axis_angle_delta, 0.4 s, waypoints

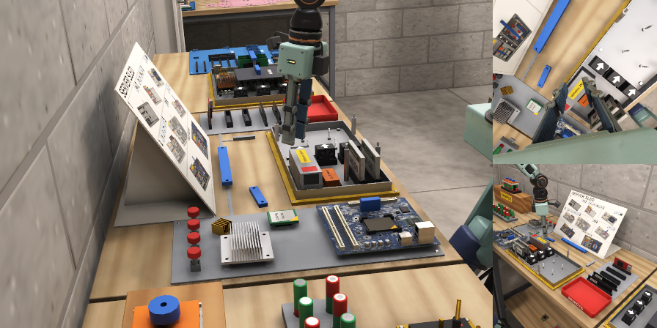R 455 -122 106, 13 0 -99, -61 -79 -8, 36. Base. Camera 643 953 511, -7 -91 -40, -99 10 -6

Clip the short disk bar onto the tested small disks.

position: 7.6 6.1 -3.7; rotation: 0.08 0.15 -0.99 36.5
